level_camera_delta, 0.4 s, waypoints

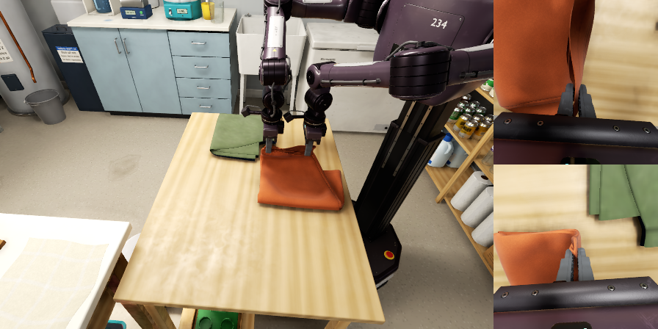R 85 605 746, 0 100 0, 8 0 100, 6. L 224 605 733, 0 100 0, 7 0 100, 7. Base. Camera 1505, 1 68 74, 100 -1 0

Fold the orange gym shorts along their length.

R503527515500499500499 L502527515500500500498 B500500500
